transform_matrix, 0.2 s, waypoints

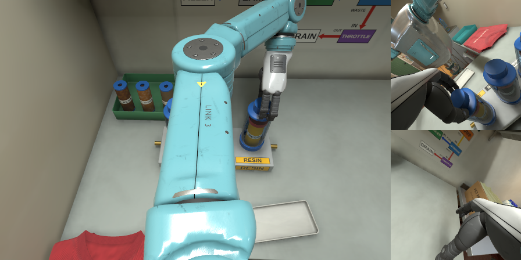R 460 -106 258, 0 0 -100, 100 0 0, 96, tips 15 -12 123, 21 106 124, 4 106 125. L 489 329 219, 0 0 -100, 87 49 0, 49, tips 15 -14 124, 21 -79 125, 4 -79 125. Base. Camera 71 256 671, 48 32 -82, 53 -85 -2
right matrix: 0.000 1.000 -0.001 0.460 1.000 0.000 0.000 -0.106 0.000 -0.001 -1.000 0.258; gripper: 0.096; thumb: 0.015 -0.012 0.123; index: 0.021 0.106 0.124; middle: 0.004 0.106 0.125
left matrix: -0.487 0.874 -0.003 0.489 0.874 0.487 0.001 0.329 0.002 -0.002 -1.000 0.219; gripper: 0.049; thumb: 0.015 -0.014 0.124; index: 0.021 -0.079 0.125; middle: 0.004 -0.079 0.125
base: 0.000 0.000 0.000

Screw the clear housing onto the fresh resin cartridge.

right matrix: -0.001 1.000 -0.001 0.460 1.000 0.001 0.000 -0.105 0.000 -0.001 -1.000 0.258
left matrix: -0.750 0.662 -0.002 0.490 0.662 0.750 0.001 0.330 0.002 0.000 -1.000 0.219; gripper: 0.051; thumb: 0.015 -0.013 0.124
base: 0.000 0.000 0.001
